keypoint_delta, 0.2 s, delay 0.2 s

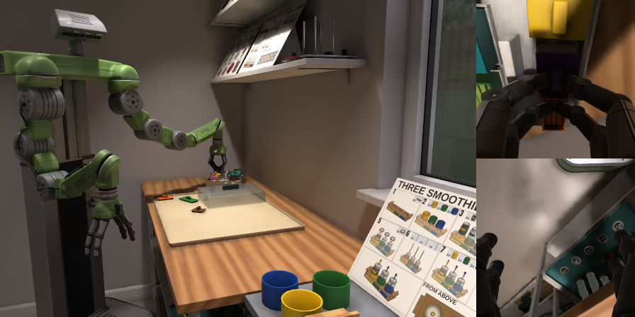R -403 443 1091, 0 100 0, 46 0 89, 126, tips 18 -74 147, 18 74 147, -18 74 147, -18 -74 147. L -122 394 2095, -2 98 18, -99 -3 10, 9, tips 18 13 145, 18 -12 145, -18 -8 144, -18 7 144. Base. Camera 480, 0 16 99, 100 1 0

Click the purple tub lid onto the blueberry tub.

R500500500t500500500i500500500m500500500r500500500 L493481496494500503508501499t500504500i500498500m500497500r500503500 B500500500
